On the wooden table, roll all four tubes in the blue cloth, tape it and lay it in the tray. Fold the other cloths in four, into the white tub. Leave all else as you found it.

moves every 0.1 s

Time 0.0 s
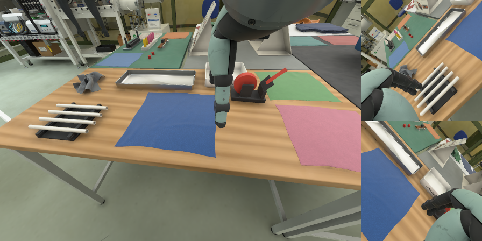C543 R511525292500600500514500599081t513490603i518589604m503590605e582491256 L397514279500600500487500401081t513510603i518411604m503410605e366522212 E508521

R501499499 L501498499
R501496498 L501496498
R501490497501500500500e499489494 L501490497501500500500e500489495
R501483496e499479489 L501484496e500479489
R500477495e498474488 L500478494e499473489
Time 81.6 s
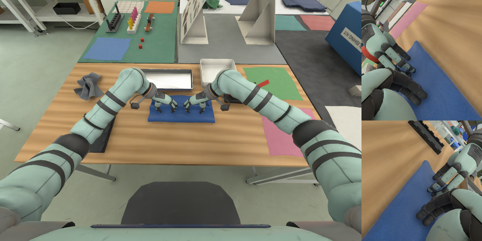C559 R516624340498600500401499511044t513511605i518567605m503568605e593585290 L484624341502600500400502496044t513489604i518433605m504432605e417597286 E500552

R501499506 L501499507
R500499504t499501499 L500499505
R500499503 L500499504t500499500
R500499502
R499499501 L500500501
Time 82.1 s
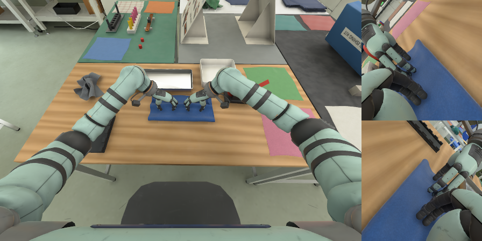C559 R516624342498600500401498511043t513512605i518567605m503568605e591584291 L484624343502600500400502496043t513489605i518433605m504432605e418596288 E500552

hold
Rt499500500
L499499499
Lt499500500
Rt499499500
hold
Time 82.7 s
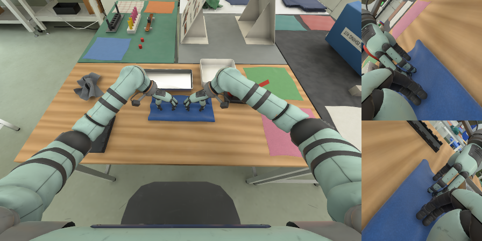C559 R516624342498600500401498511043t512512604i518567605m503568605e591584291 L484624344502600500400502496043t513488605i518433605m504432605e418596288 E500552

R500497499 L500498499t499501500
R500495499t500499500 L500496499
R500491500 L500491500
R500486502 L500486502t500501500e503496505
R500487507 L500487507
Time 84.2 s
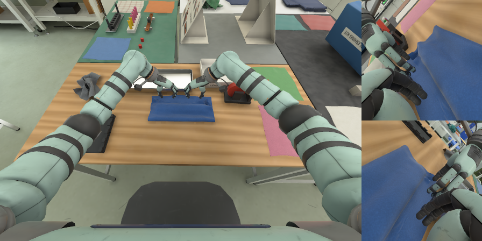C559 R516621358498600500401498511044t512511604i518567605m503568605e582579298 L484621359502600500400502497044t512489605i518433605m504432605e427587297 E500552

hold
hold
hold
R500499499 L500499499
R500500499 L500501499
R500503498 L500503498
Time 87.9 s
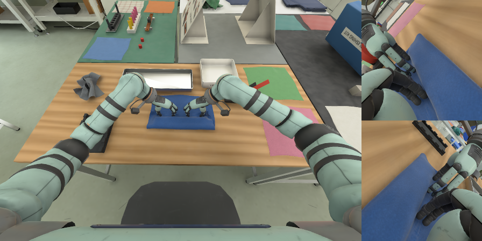C559 R516627336498600500401498511044t512511604i518567605m503568605e594586287 L484627337502600500400502496044t512489605i518433606m504432605e416600283 E500552

R499498496 L499498497
R500499495 L500499494
R500499493 L500499492
R500498492 L500498492i500500499
R500498492t501500500 L500498492
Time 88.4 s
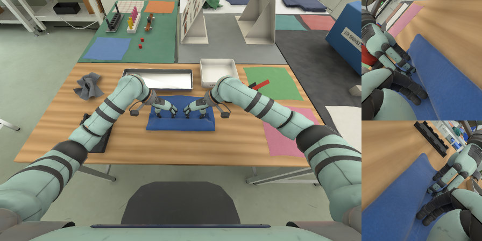C559 R515626333498600500401498511044t512511604i518567605m503568605e595587286 L484626334502600500400502496044t512489605i518433605m504432605e414600281 E500552

R500499493 L500499493
R500499494 L499499494i500499500
R500499496 L499499496
R500499497 L500499497t501500500
Li500500501
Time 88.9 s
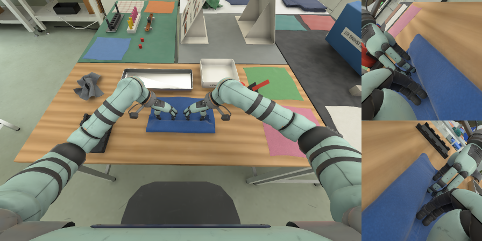C559 R515627331498600500401498511044t512511604i518567605m503568605e597587286 L483627332502600500400502496044t512489605i518432605m504432605e413601280 E500552

hold
hold
hold
R499496500t500505500i500495500m500495500 L500496500t500495500i500505500m500505500
R500493501 L500493502
R501488505t500505500i500495500m500495500 L499488505t500495500i500505500m500505500
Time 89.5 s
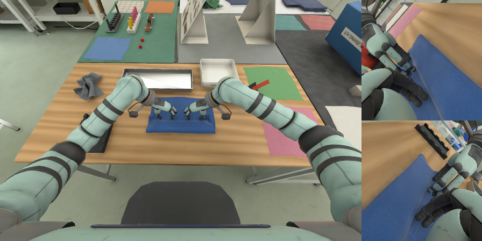C559 R515625331498600500401498511036t513515604i518563605m503564605e597586286 L483625333502600500400502496037t513486605i517436606m504437605e413600281 E500552

R502485509t500501500i500499500m500499500 L497485509t500496500i500504500m500504500
R507487514500499501500t501510498i500494499m500497499 L494488515500501500500t501491499i500507499
R512492519t500501500i500498500m500498500 L491492519500502499500t500499500i500502500m500501500
R514495521501498501500t500506499i500496499 L490495520500502499500t500494499i500504499m500502500
R514497520t501513497i500491498m500494499 L489497520t500502500i500498500m499500500e507494510
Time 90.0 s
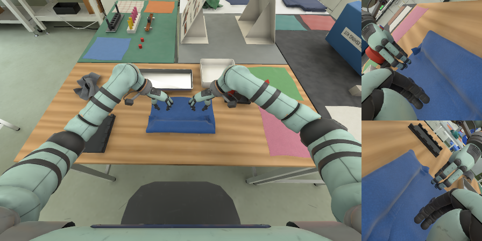C559 R521620341497600500400497508027t513520604i518559605m504561605e596582289 L479621342503600499400503499026t513479604i517442605m504440605e414595287 E500552

R514497520500498501500t500499500i500501500m500500501 L488498520501502499500t500502500m499500500
R515497520t500495501i500504501m500501500 L489498520m500499500
R515498520501498500500 L489497521500501500500
R514498519501498500500m500501500 L489497520500502500500
R513498518500499501500 L489498519501502499500
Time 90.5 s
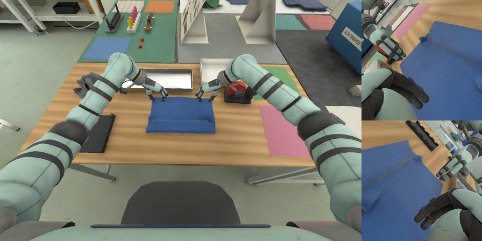C559 R529620352495600500400495505030t513518604i518561605m503561605e594580292 L473620354505600499400505503030t513482604i517440605m503439605e417590292 E500552

R512500517500499501500 L490499517
R508502513501499500500 L494502513
R504504508 L497505509
R502504504 L498504504
R500503502 L499502501
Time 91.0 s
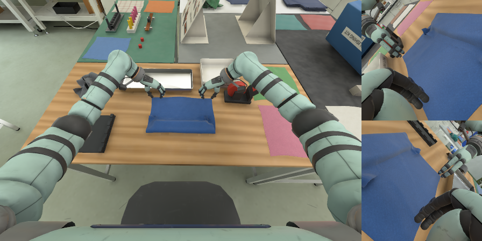C559 R532622358495600500400495504030t513518604i518561605m503561605e590579294 L471622360505600499400505503030t513482604i517440605m503439605e421586296 E500552

hold
L500499499500501500500
hold
hold
R500499499 L500499499
R500500499 L499501499
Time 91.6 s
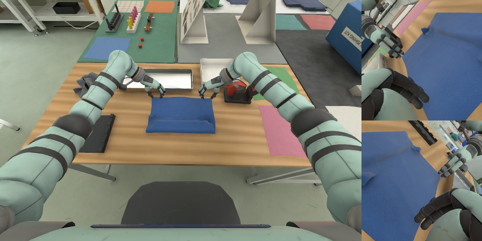C559 R532623358495600500400495504030t513518604i518561605m503561605e590579295 L471623360505600499400505504030t513482604i517440605m503439605e421586296 E500552

R500503500 L499503500
R500505501 L499504500
R500505501 L498505500
R500505500 L498506500
R500504500 L499504500
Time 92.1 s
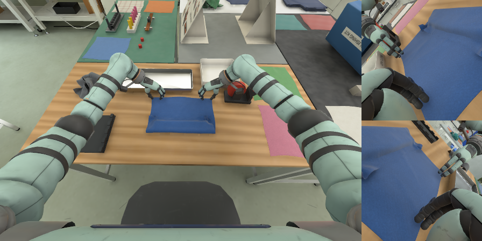C559 R532626359495600500400495504030t513518604i518561605m503561605e588580295 L470626361505600499400505504030t513482604i517440605m503439605e422587296 E500552

R500503499 L500503499
R500502499 L500501499
R500501499 L500502499
hold
hold
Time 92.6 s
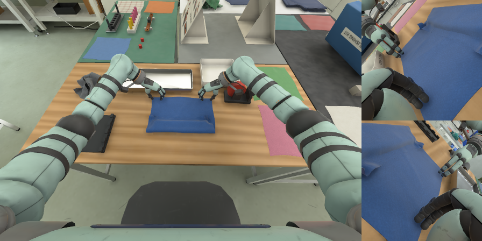C559 R532627360495600500400495504030t512518604i518561605m503561605e587581296 L470627362505600500400505504030t513482604i517440605m503439605e423587297 E500552

R499500499t500503500i500498500m500497500 L501502499t500497500i500502500m500502500
R497500499t500505500i500496500m500495500 L502502499t500495500i500504500m500505500
R497500500i500496500m500495500 L502502499i500504500
R497500500t500505500i500496500m500495500 L503502499i500504500m500505500
R497500499t500504500i500496500m500495500 L503502498t500496500i500504500m500505500
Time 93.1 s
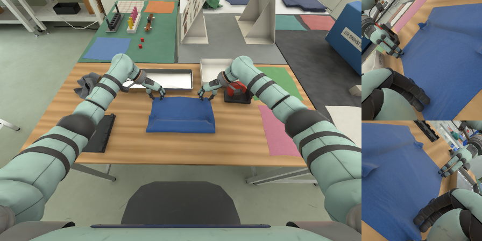C559 R531627360495600500400495504021t513522604i518557605m504555605e586581296 L471627362505600500400505504023t513480604i517444605m504444605e424587297 E500552

R498500499t500504500i500496500m500495500 L503501498i500504500m500505500
R498500499t500504500i500496500m500495500 L503501499t500496500i500505500m500505500
R497500499t500504500i500496500m500495500 L503502499t500496500i500505500m500505500
R497500500t500504500i500496500m500495500 L503502498t500496500i500505500m500505500
R497500500t500504500i500495500m500495500 Lt500496500i500505500m500505500
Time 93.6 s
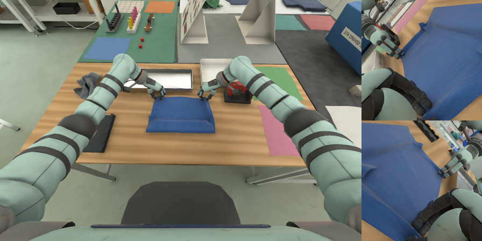C559 R530627360495600500400495504010t513527604i518551605m504548605e586581296 L473627362505600500400505504012t513476604i517450605m504452605e424587297 E500552

R498500499t500504500i500495500m500495500 L501501499t500496500i500505500m500505500
Rt500504500i500495500m500495500 L501501499t500496500i500505500m500505500
Rt500504500i500495500m500494500 Lt500496500i500505500m500505500
Rt500504500i500495500m500494500 Lt500496500i500506499m500505500
Rt500504500i500495499 Lt500496500i500506498m500506499
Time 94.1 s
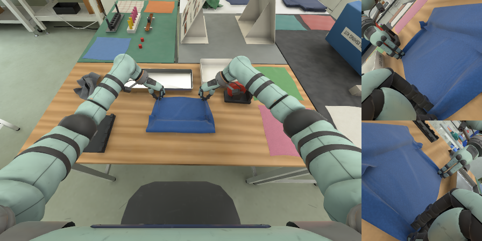C559 R529627360495600500400495504000t512532605i518544606m503541606e586581296 L473627362505600500400505504001t513471604i518457606m503458606e425587297 E500552

Rt500505500i500494498m500499499 Lt500495500m500505499
Rt500507499 Lt500494500m500501499
Rt501509497m500495497 Lt500496499i500501500m500503499
Rt502518492i498488495m501491496 Lt501486495i499508497m501507497
Rt503527487i497482492m502488494 Lt503476489i498515493m501511495
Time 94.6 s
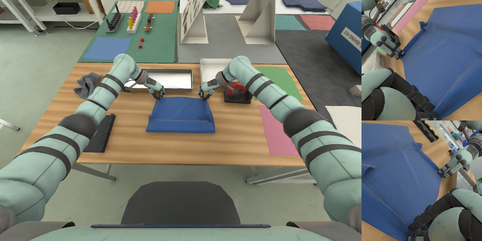C559 R529627360495600500400495504000t512533605i518543606m503541606e586581296 L473627362505600500400505504000t513470605i518458605m503459606e425587297 E500552

R500499499t504528486i498481491m502488494 L500500498t504471486i497519490m502512493
R501497498501500500500 L499498498501500501500
R501492497502500500500t504529485 L499494497503500500500
R500488496503500500500i498482491 L499489495504500500500
R501485494504500500500 L499485493504500500500
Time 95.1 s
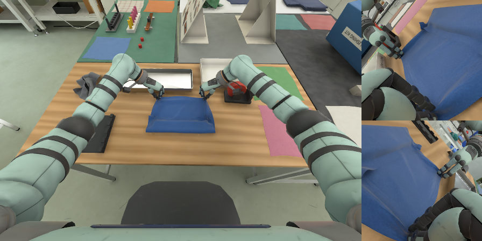C559 R529625359495600503400494504000t512532605i518542605m503539606e588581294 L473625360505600503400505504000t513469605i518459605m503462605e422588295 E500552

R501484491505500500500 L499484491504500500500
R501485489505500500500 L499485489504500500500
R500487487505500500500 L499487488505500500500
R500489486505500500500 L499489486505500500500
R500490485505500500500 L499490485504500500500
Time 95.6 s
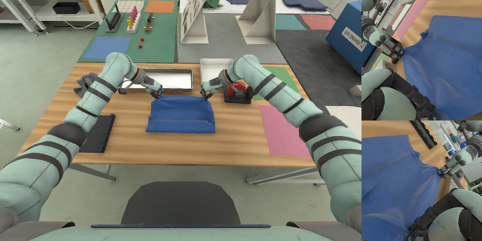C559 R529618354495599513400494503000t512533605i518542605m503539606e596581290 L473618355505599512400504505000t513469605i518459605m503462605e415591290 E500552

R500491483504500500500 L499491484504500500500
R500491484504500500500 L499491484504500500500m501507496
R500491484504500500500 L500491484504500500500
R499491484504500500500 L500492483504500500500m501507496
R500493483504500500500 L499493483504500500500e494508488
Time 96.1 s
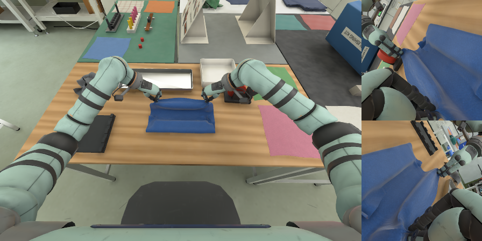C559 R529613346495598521400494503000t512533605i518542605m503538606e603581285 L473614347505598521400504504000t513469605i519459605m504464605e409594285 E500552

R499494483504500500500 L499494483504500499500
R499495483504500500500e507505490 L499495483504500500500
R500495483504499500500e506506489 L499495483504500500500
R500496482504500500500e507504489 L500496483504500500500
R499497482504500500500 L500497483504501500500
